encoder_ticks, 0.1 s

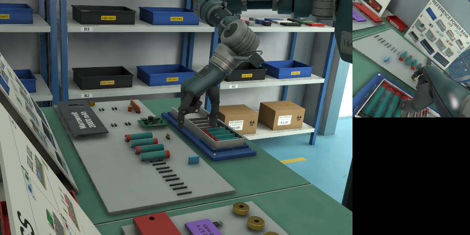R joints 84 43 -100 120 41 -75 88, 508 -63 55, 0 1 -100, 100 0 0, 46, tips 18 7 126, 15 92 125, 6 44 74, -10 40 65, -21 39 59. Torso joints 665. Base. Camera 987 770 419, -42 -84 -35, -90 42 7
3000,2533,906,3413,2513,1195,3045,46,18,7,126,15,92,125,6,44,74,-10,40,65,-21,39,59,665,0,0,2048

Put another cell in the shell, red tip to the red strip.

3022,2493,912,3353,2542,1207,3025,50,15,3,125,15,92,125,6,44,74,-10,40,65,-21,39,59,664,0,0,2048
